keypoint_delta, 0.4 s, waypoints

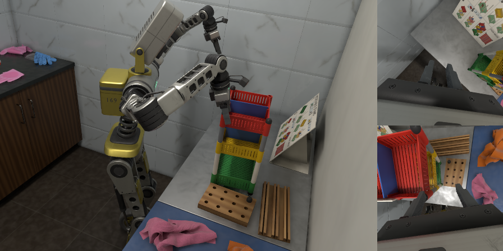R 191 540 980, 34 94 4, -10 8 -99, 72. L 201 493 1594, 41 91 7, 16 0 -99, 30. Base. Camera 936, 4 52 85, 100 -9 0

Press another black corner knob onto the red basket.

R500501500500501496501500504 L500500500
